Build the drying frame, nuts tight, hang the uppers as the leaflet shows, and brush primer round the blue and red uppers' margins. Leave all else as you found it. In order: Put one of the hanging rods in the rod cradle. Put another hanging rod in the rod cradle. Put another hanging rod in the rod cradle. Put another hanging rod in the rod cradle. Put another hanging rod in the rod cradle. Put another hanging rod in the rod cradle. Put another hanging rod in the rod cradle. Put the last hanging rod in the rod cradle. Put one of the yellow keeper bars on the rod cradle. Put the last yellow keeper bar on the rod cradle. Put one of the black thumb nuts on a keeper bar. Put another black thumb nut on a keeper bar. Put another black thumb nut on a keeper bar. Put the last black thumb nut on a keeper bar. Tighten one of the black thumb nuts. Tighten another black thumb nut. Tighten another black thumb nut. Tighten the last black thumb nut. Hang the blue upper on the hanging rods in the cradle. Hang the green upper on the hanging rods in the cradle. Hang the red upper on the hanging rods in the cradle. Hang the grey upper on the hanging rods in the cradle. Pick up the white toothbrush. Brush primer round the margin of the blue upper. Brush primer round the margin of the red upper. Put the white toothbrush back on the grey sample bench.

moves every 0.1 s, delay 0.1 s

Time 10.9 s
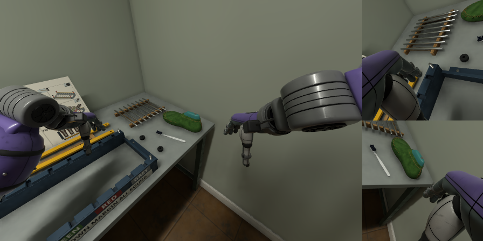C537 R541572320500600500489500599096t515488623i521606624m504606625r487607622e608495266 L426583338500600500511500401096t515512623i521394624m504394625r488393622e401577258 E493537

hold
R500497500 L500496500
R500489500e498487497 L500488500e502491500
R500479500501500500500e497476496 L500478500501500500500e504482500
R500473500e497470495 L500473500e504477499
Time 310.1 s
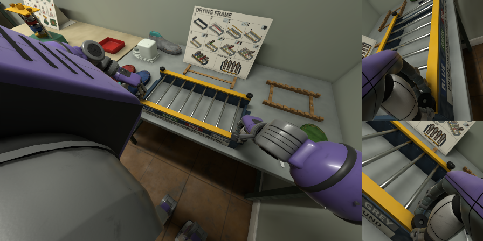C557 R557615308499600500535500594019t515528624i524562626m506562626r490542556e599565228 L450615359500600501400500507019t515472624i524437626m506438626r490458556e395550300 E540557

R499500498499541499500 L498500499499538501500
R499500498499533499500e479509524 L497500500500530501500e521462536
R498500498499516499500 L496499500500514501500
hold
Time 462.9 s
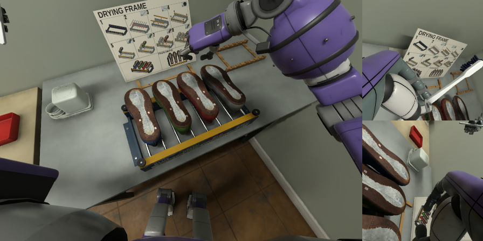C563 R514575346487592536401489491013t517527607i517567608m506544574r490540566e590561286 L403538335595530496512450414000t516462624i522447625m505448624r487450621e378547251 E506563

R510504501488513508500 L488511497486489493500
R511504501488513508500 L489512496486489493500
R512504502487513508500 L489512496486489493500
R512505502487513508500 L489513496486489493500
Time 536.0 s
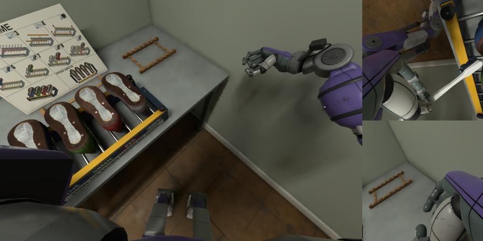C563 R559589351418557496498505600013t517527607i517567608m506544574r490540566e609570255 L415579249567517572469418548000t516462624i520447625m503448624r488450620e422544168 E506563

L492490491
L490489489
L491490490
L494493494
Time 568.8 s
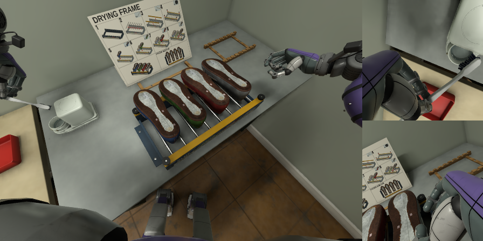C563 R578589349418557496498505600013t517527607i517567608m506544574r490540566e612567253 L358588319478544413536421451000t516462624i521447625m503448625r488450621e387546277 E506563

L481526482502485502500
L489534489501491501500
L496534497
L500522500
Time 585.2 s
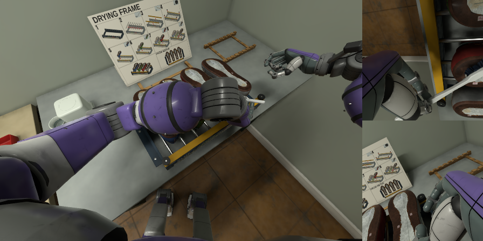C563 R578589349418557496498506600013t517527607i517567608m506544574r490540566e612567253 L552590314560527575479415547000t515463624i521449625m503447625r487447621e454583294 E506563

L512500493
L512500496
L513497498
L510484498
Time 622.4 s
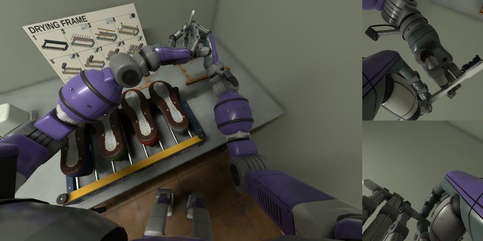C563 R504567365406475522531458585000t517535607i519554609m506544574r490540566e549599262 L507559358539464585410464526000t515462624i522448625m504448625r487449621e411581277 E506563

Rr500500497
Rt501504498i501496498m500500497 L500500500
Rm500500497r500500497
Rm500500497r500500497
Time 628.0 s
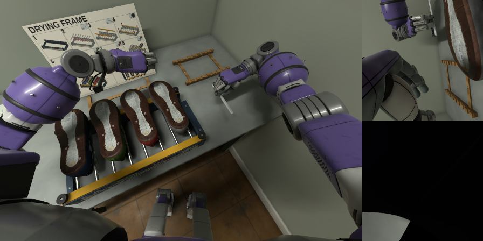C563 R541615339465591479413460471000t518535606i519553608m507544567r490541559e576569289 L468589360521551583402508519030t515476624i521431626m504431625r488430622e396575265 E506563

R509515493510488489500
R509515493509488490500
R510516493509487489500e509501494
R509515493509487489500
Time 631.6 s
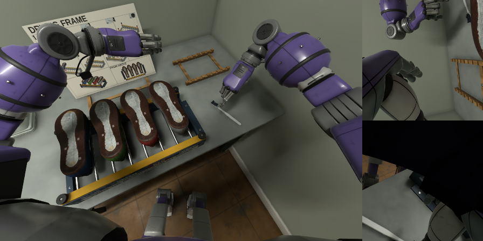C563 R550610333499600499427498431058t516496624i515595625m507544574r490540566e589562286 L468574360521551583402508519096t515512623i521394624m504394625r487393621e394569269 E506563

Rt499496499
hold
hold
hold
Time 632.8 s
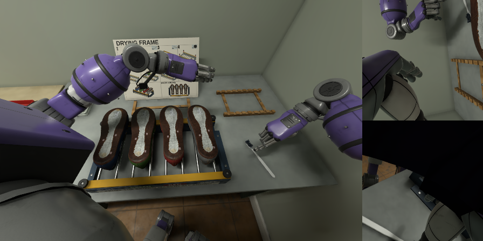C552 R586613301498600499405498469070t515488623i515601625m507544574r490540566e601565242 L523576360554551567419508559096t515512623i521394624m504394625r487393621e417572309 E531552

hold
hold
hold
hold
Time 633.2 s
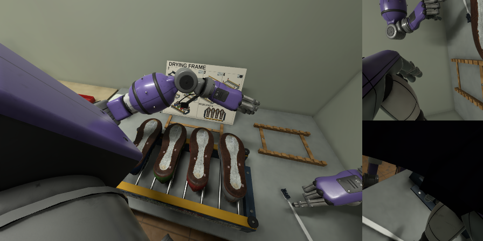C546 R600614276498600500400498494070t515488623i515601625m507544574r490540566e600566215 L554578349569551551437508577096t515512623i521394624m504394625r487393621e439574327 E545546

hold
hold
hold
hold
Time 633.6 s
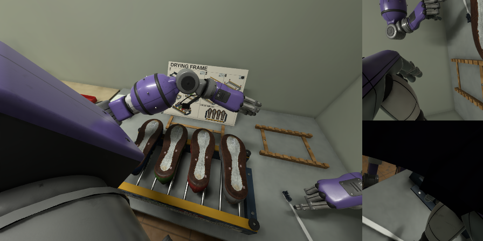C546 R600614276498600500400498494070t515488623i515601625m507544574r490540566e599566214 L555578348569551551437508578096t515512623i521394624m504394625r487393621e439574327 E546546

hold
hold
hold
hold
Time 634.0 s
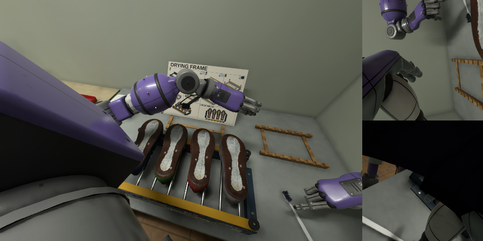C546 R600614276498600500400498494070t515488623i515601625m507544574r490540566e599566214 L555578348569551551437508578096t515512623i521394624m504394625r487393621e439574327 E546546

hold
hold
hold
hold
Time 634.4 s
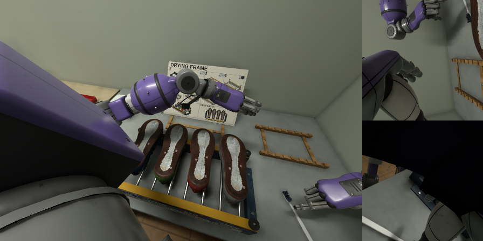C546 R600614276498600500400498494070t515488623i515601625m507544574r490540566e599566214 L555578348569551551437508578096t515512623i521394624m504394625r487393621e439574327 E546546

hold
hold
hold
hold
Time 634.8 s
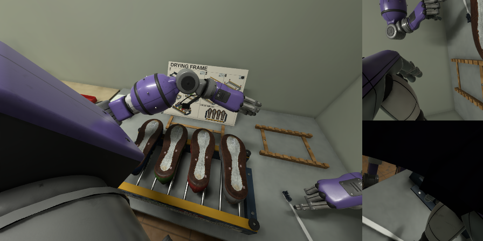C546 R600614276498600500400498494070t515488623i515601625m507544574r490540566e599566214 L555578348569551551437508578096t515512623i521394624m504394625r487393621e439574327 E546546

done
